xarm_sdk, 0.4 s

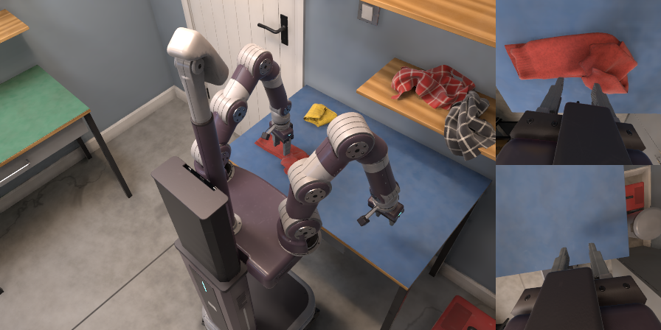R 328 -324 912, 31 -1 -95, -1 -100 0, 40. L 389 186 828, -1 0 -100, -18 -98 0, 55. Base. Camera -427 -601 2066, 41 51 -76, 71 -70 -9
right.set_servo_cartesian([327.8, -324.4, 912.5, 179.8, -17.8, -0.4])
right.set_gripper_position(360)
left.set_servo_cartesian([389.5, 185.8, 827.8, 180.0, 0.9, -10.4])
left.set_gripper_position(497)
base.move(0.0, 0.0, 0.0)

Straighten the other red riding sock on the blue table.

right.set_servo_cartesian([327.9, -324.2, 912.5, 179.8, -17.9, -0.4])
left.set_servo_cartesian([390.9, 162.5, 823.1, 179.9, 0.4, -19.1])
left.set_gripper_position(446)
base.move(-0.1, 0.0, 0.0)
